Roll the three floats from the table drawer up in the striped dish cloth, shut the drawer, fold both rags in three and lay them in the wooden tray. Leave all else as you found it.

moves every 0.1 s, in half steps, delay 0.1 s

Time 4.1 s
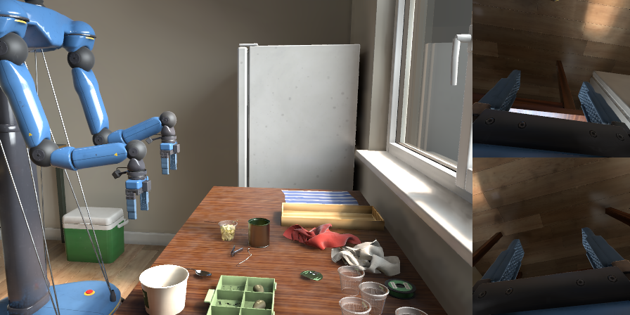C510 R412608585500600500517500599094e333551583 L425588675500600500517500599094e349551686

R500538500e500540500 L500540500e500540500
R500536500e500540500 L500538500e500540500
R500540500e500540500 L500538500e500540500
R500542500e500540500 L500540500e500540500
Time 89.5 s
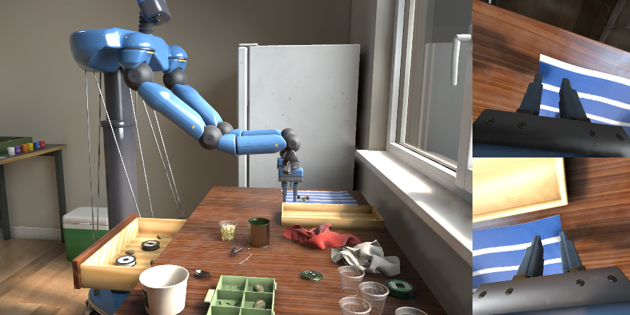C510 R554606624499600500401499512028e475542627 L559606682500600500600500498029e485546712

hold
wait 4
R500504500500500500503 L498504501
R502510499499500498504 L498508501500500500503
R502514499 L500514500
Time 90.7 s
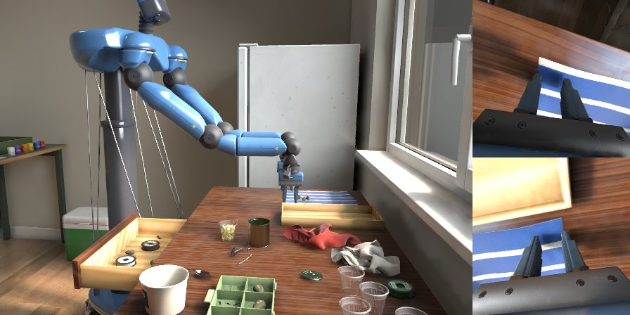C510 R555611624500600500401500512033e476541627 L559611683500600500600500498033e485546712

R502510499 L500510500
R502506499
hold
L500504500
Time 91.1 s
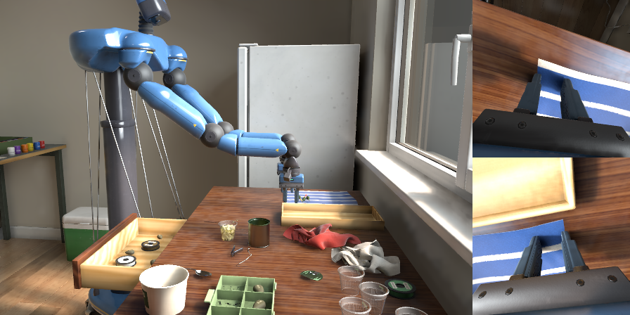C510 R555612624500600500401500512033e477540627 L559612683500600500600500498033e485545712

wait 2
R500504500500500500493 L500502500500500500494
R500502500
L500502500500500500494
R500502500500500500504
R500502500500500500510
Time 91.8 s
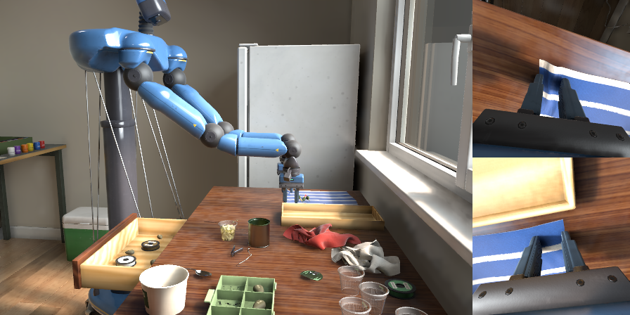C510 R555612624500600500401500512028e477540627 L559612683500600500600500498027e485545712

hold
R498502501500500500495 L500502500500500500494
R498502501500500500490
R500502500500500500490
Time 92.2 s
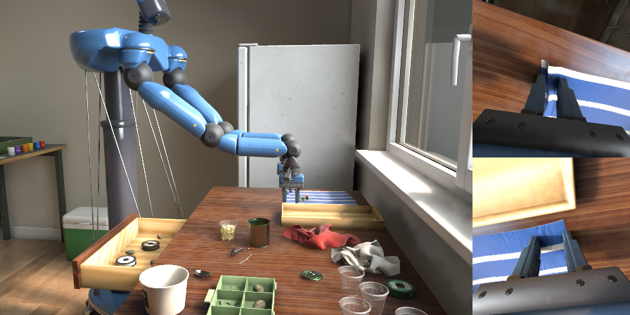C510 R555612624500600500401500512038e477541627 L559612683500600500600500498021e485545712

R500502500500500500490
R500502500500500500490
R500502500500500500495
hold
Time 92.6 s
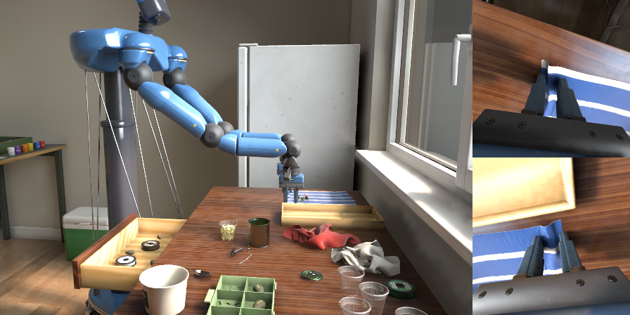C510 R555612624500600500401500512028e477540627 L559612683500600500600500498021e485545712

R500502500500500500493
R500502500500500500504
hold
R500502500500500500495 L500502500500500500495
hold
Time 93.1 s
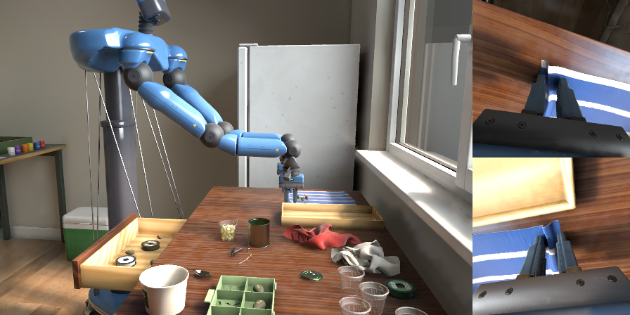C510 R555612624500600500401500512022e477540627 L559612683500600500600500498021e485545712

hold
hold
hold
hold
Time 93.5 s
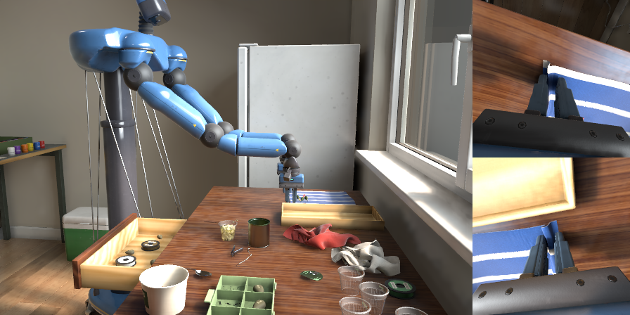C510 R555612624500600500401500512016e477540627 L559612682500600500600500498016e485545712

R500502500500500500492 L500502500500500500492
R500502500500500500492 L500502500500500500492
L498502501500500500495
hold
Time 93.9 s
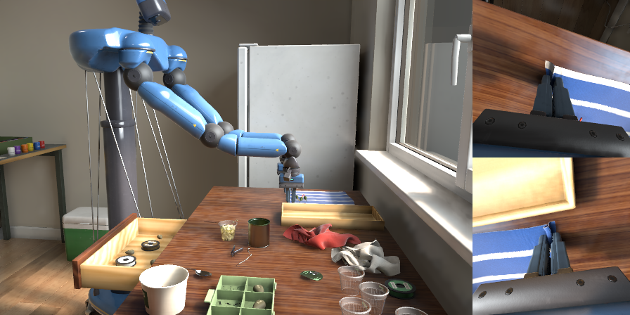C510 R555612624500600500401500512008e477540627 L559612682500600500600500498007e485545712

L500502500
hold
hold
hold
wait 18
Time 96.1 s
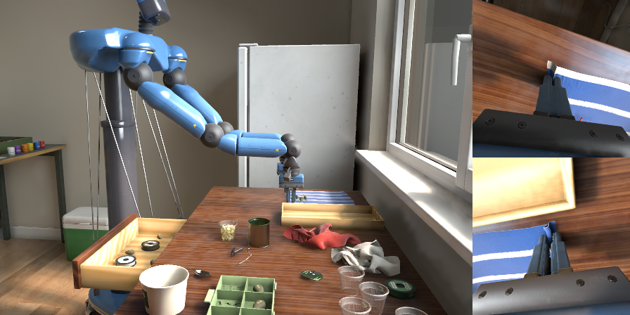C510 R555612624500600500401500512008e477540627 L559612682500600500600500498002e485546712

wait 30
R496500500 L496500502
R489498500501500497500 L492498501501500497500
R486496502500500496500 L487494501500502496500
R482492504499500494500 L482494504499504494500
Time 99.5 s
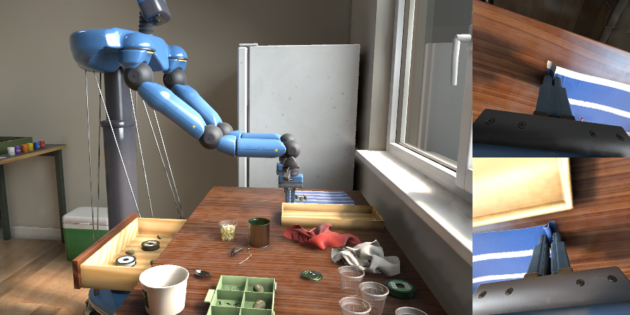C510 R554612624501600500401501512008e475543627 L558612683501600500600499498002e484547712

R476492504 L478494505
R471498504498500496500 L474496505500502496500
R469500505498500496500 L471498504500502496500
R464500507500500496500 L466500506500502496500
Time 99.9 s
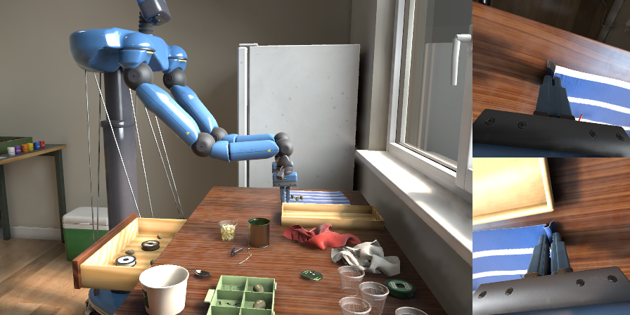C510 R548611625505600499401505512008e465553628 L553611684506600500600494496002e475555715

R459498507499502494500 L461500506500504496500
R453498508 L455500507500504496500
R449498507498500496500 L451498508500502496500
R445500509500502496500 L449498509498502496500
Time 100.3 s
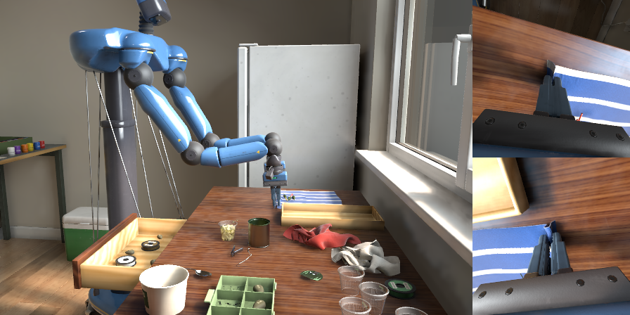C510 R539611626508600499401509513008e453561629 L544611685509600500599491494002e464562718

R443500510500502496500 L449500507498504496500
R442500508498502496500 L447500508500504496500
R442500508498502496500 L445500509
R441500511501502497500 L447500508501502497500
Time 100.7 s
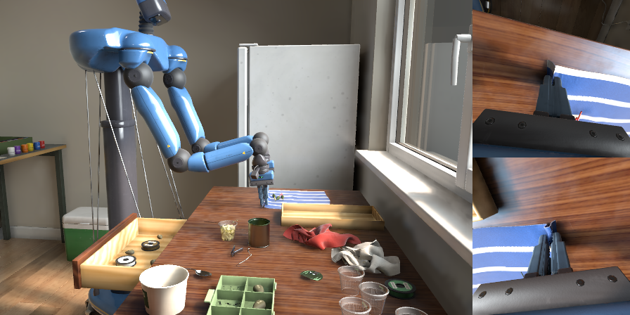C510 R526611628512599498402512514008e439568630 L532611687513599499599487492002e452568722

R443500510501502497500 L448500510500502496500
R445500509498502496500 L448500510500502496500
R442500508498500496500 L447500508498504496500
R441500511500500496500 L447500508498504496500
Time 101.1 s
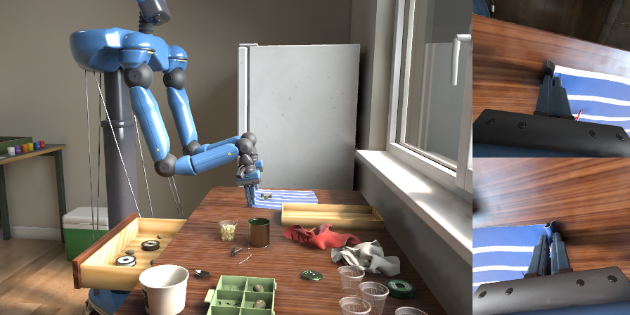C510 R515611630515599498402515516008e429571630 L522611689515599499598484490002e444571726

R443500510500500496500 L447500508500502496500
R443500510500500496500 L447500508500502496500
R443500510498502496500 L448500510500504496500
R443500510498502496500 L448500510499504494500
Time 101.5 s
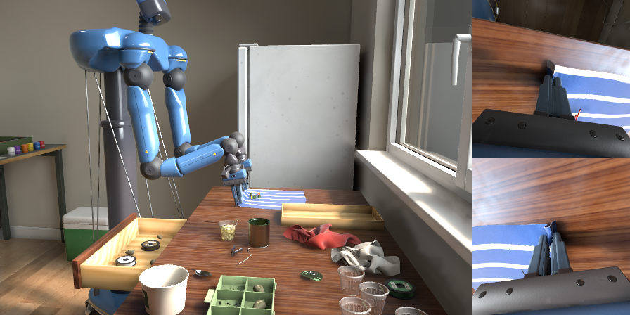C510 R502611633519598498403519516008e414574630 L510611691519598498597481488002e432574731

R445500509500500496500 L449500507
R444500507500500496500 L449500507498502496500
R449500507498500496500 L451500508498502496500
R453500508498500496500 L455500507500502496500
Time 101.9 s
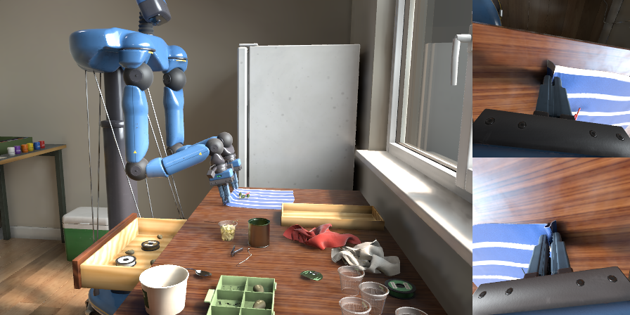C510 R488611635522597497404523516008e397574629 L497611693523597497596477486002e419574740

R455500507500500496500 L461500506500502496500
R459500507 L464500507499502498500
R466500506499502498500 L467500506499502498500
R471500504 L471500504
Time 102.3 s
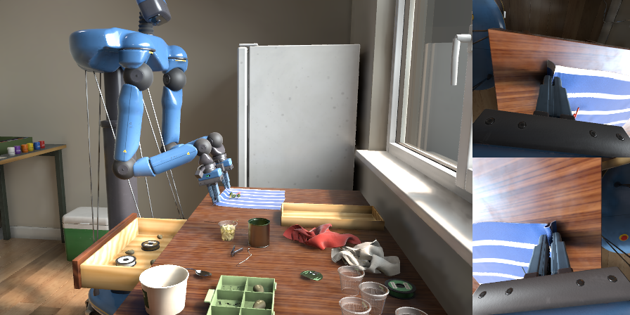C510 R480611636525597496405525516008e388572627 L489611695525597496596474485002e413573745

R476500504499500498500 L477500503499502498500
R479500503 L482500504
R484500503 L484500503
R488500503 L488500503
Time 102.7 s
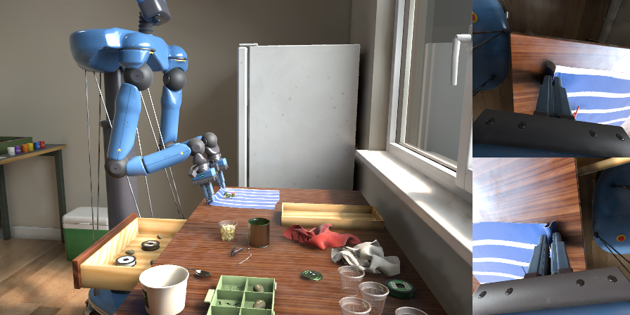C510 R474611637526596495405527516008e382571625 L484611695527596495595473484002e409572749

R492500501
hold
R500500500499500498500 L499500498501500497500
hold
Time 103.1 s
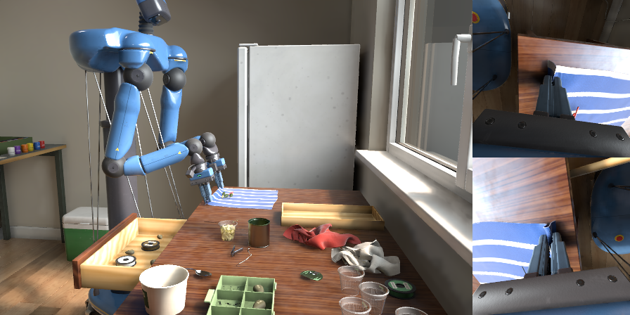C510 R472611638526596495405527516008e380570625 L482611696527596495595473484002e408572750

hold
hold
hold
hold
Re498488501 Le496488502
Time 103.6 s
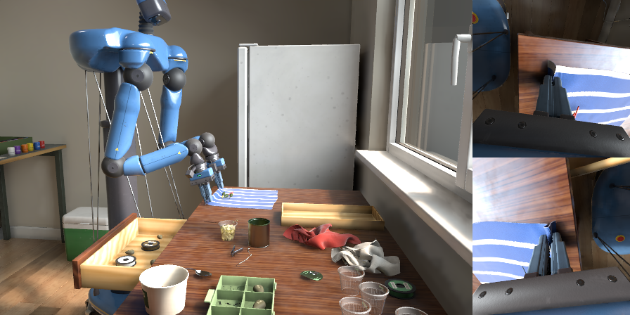C510 R472611638527596495405527516008e380570625 L482611696528596496595472484002e408572751

R500502500e496478500 Le495478502
Re496472500 L498502501e495472502
Re496470500 Le495470504
Re496464500 Le495464502
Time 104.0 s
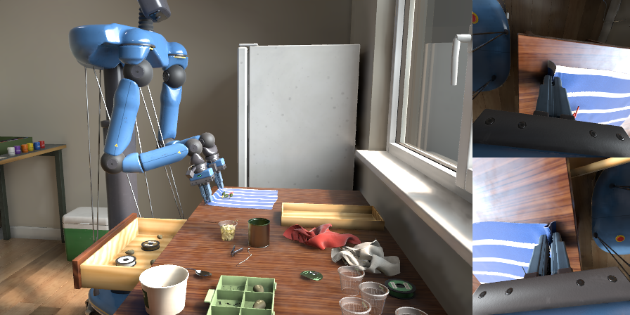C510 R472611638527596495405527516008e379564624 L482611696528596496595472484002e407566751

Re496460500 Le495460502
Re496460502 Le496460502
R500500500e498460501 Le498460501
Re498460501 Le498460501
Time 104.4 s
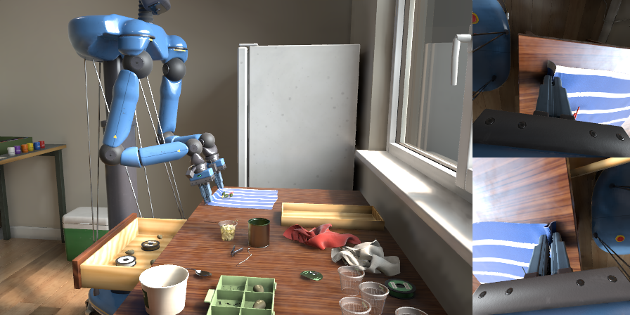C510 R472611638527596495405527516008e378558624 L482611696527596496595472484002e407559752

Re500462500 Le499462498
Re501468502 Le499468498
R500498500e501472502 L500498500e499472498
Re501478502 Le499478498
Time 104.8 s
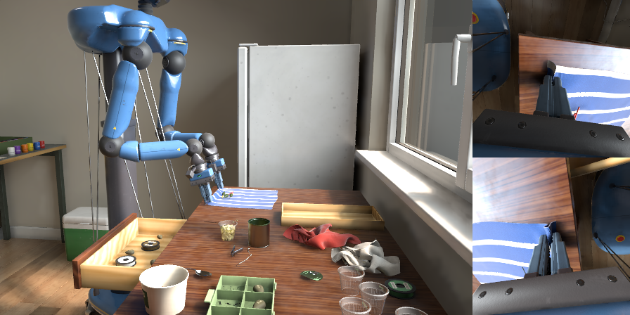C510 R472611638527596495405527516008e378548624 L482611696527596496595472484002e407550752

R500498500
Re501492502 L500498500e499492498
hold
R500498500
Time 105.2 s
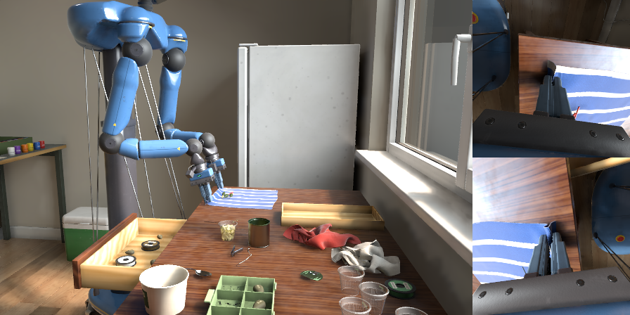C510 R472611638527596495405527516008e378546624 L482611696528596496595472484002e407548752

hold
hold
hold
R502496499502500504500 L503496501500502504500
R503492501502500505500 L504492500501502506500
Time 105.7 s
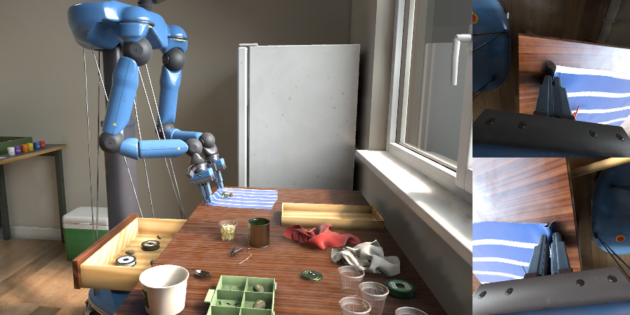C510 R472611637526596495405527516008e378546624 L482611696527596496595473484002e407547752

R504488500502500510500 L506488499502500510500
R508486499502500514500 L508486499502500514500
R513484499504500518500 L513484499502500519500
R514484498505500522500 L514484498503500521500
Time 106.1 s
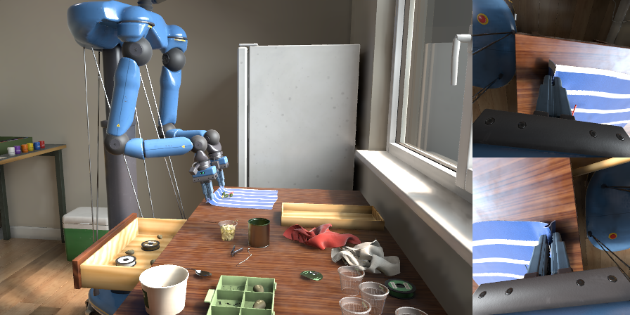C510 R474608637516599498403516517008e386548627 L484607695516599497597484483002e411549746

R516486497504500524500 L516486497505500522500
R516488497504500524500 L516490497505500526500
R518490496502500525500 L519490498505500526500
R520490496502500525500 L521490497504500524500
